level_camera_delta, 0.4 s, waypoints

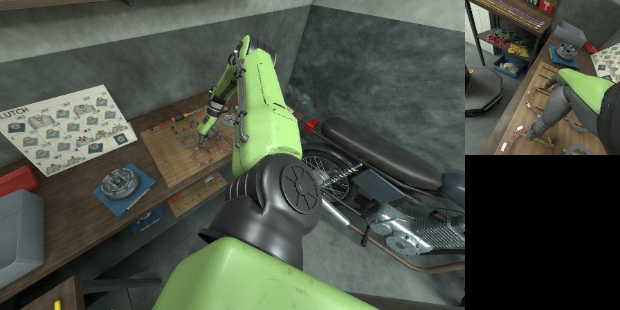R -103 558 508, 15 98 -12, -83 6 -56, 71, tips 15 -12 123, 15 105 124, 6 43 75, -10 40 66. Base. Head -66 52. Camera 652, 0 79 61, 100 0 0

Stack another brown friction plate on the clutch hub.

R487507496503513501480t500513502i500481502m500500501r500500500 B500500500
